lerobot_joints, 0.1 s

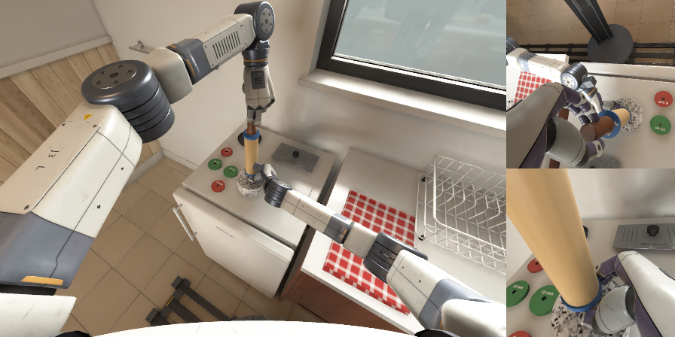R joints 34 18 -62 79 -9 -43 122, 644 1 72, 38 64 -67, 86 -51 0, 21, tips 16 27 125, 24 62 126, 6 63 125, -10 43 56, -22 42 51. L joints 96 -4 -85 36 101 -106 -126, 643 5 368, 39 8 -92, 89 20 40, 23, tips 15 -28 124, 24 -64 125, 6 -69 126, -10 -43 56, -22 -41 51. Torso joints 857. Base. Head 0 49. Camera 128 0 715, 65 0 -76, 0 -100 0
{"right_j1.pos": 34.2, "right_j2.pos": 18.2, "right_j3.pos": -61.6, "right_j4.pos": 79.4, "right_j5.pos": -9.3, "right_j6.pos": -42.8, "right_j7.pos": 122.0, "right_grip.pos": 22, "right_thumb_x.pos": 15.6, "right_thumb_y.pos": 26.8, "right_thumb_z.pos": 124.9, "right_index_x.pos": 23.8, "right_index_y.pos": 62.0, "right_index_z.pos": 125.5, "right_middle_x.pos": 6.1, "right_middle_y.pos": 63.3, "right_middle_z.pos": 124.8, "right_ring_x.pos": -10.0, "right_ring_y.pos": 43.2, "right_ring_z.pos": 55.7, "right_little_x.pos": -21.9, "right_little_y.pos": 42.0, "right_little_z.pos": 50.9, "left_j1.pos": 96.3, "left_j2.pos": -3.8, "left_j3.pos": -84.9, "left_j4.pos": 35.5, "left_j5.pos": 100.9, "left_j6.pos": -105.5, "left_j7.pos": -125.9, "left_grip.pos": 24, "left_thumb_x.pos": 14.7, "left_thumb_y.pos": -28.1, "left_thumb_z.pos": 124.3, "left_index_x.pos": 23.5, "left_index_y.pos": -64.4, "left_index_z.pos": 124.8, "left_middle_x.pos": 5.5, "left_middle_y.pos": -68.5, "left_middle_z.pos": 125.7, "left_ring_x.pos": -9.8, "left_ring_y.pos": -42.8, "left_ring_z.pos": 55.8, "left_little_x.pos": -21.9, "left_little_y.pos": -41.4, "left_little_z.pos": 50.7, "t1.pos": 856.7, "forward.pos": 0.0, "left.pos": 0.0, "turn_left.pos": 0.0, "pan.pos": -0.2, "tilt.pos": 49.4}

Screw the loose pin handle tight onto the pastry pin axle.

{"right_j1.pos": 34.2, "right_j2.pos": 18.2, "right_j3.pos": -61.6, "right_j4.pos": 79.3, "right_j5.pos": -9.4, "right_j6.pos": -42.6, "right_j7.pos": 122.0, "right_grip.pos": 6, "right_thumb_x.pos": 15.6, "right_thumb_y.pos": 42.7, "right_thumb_z.pos": 120.8, "right_index_x.pos": 22.6, "right_index_y.pos": 54.1, "right_index_z.pos": 123.2, "right_middle_x.pos": 6.7, "right_middle_y.pos": 58.4, "right_middle_z.pos": 123.6, "right_ring_x.pos": -10.3, "right_ring_y.pos": 42.7, "right_ring_z.pos": 55.7, "right_little_x.pos": -21.2, "right_little_y.pos": 41.2, "right_little_z.pos": 50.8, "left_j1.pos": 97.2, "left_j2.pos": -4.0, "left_j3.pos": -88.0, "left_j4.pos": 36.9, "left_j5.pos": 99.9, "left_j6.pos": -108.2, "left_j7.pos": -149.0, "left_grip.pos": 9, "left_thumb_x.pos": 13.3, "left_thumb_y.pos": -41.5, "left_thumb_z.pos": 120.2, "left_index_x.pos": 22.7, "left_index_y.pos": -60.5, "left_index_z.pos": 123.7, "left_middle_x.pos": 5.8, "left_middle_y.pos": -58.3, "left_middle_z.pos": 122.5, "left_ring_x.pos": -9.9, "left_ring_y.pos": -42.5, "left_ring_z.pos": 55.9, "left_little_x.pos": -21.5, "left_little_y.pos": -41.4, "left_little_z.pos": 50.7, "t1.pos": 857.2, "forward.pos": -0.1, "left.pos": 0.0, "turn_left.pos": 0.0, "pan.pos": -0.2, "tilt.pos": 49.4}
